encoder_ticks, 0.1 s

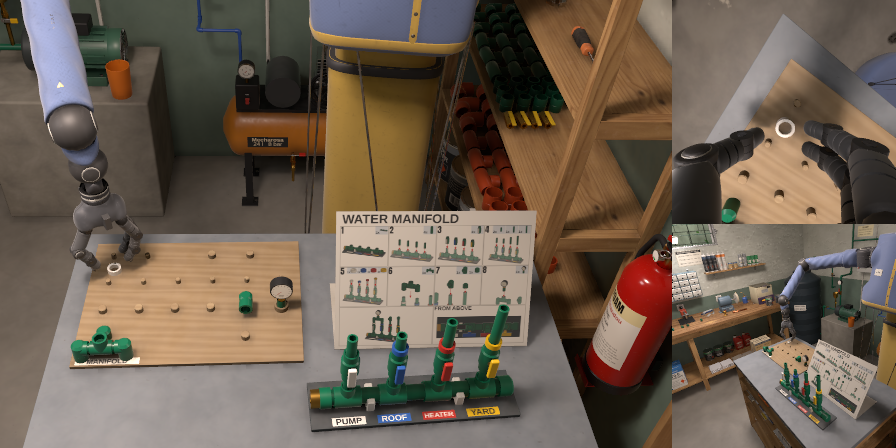R joints 83 70 -118 98 -56 -7 -13, 608 -592 881, 0 1 -100, -64 77 1, 50, tips 0 -37 176, 15 35 178, -15 35 178. Torso joints 919. Base. Camera 1747 -43 2092, -73 -3 -68, -8 100 5
2995,2843,708,3165,1407,1972,1900,50,0,-37,176,15,35,178,-15,35,178,919,0,0,2048

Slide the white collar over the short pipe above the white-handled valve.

2991,2842,708,3163,1411,1971,1899,45,0,-33,176,15,32,178,-15,31,178,919,0,0,2048
